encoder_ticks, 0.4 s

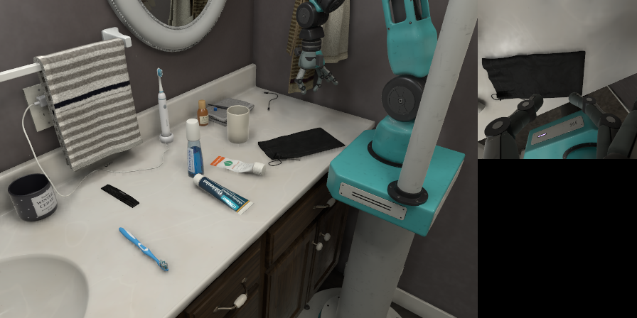R joints 12 17 128 -1 41 104, 342 -66 166, -9 3 -100, -44 -90 2, 29, tips 0 -24 122, 19 87 108, 0 20 123, -19 87 108. Camera -186 969 635, 52 -66 -54, -78 -62 0
2185,2237,3507,2041,2512,3234,29,0,-24,122,19,87,108,0,20,123,-19,87,108

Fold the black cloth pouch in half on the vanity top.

2215,2281,3580,2043,2415,3207,28,0,-22,122,19,86,108,0,20,123,-19,86,108
